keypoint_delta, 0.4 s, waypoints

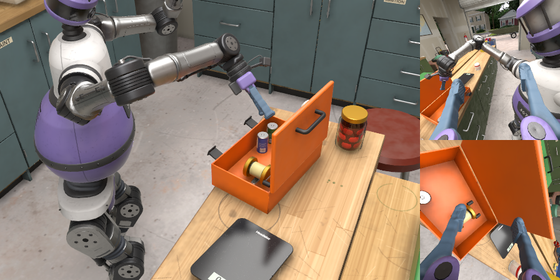R 135 737 1049, 55 74 -39, 6 -50 -87, 85. L -149 522 1469, -26 7 -96, -96 -10 26, 100. Camera 976, -2 62 78, 100 3 0

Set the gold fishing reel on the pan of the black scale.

R479561504518492515440540494 L500500500
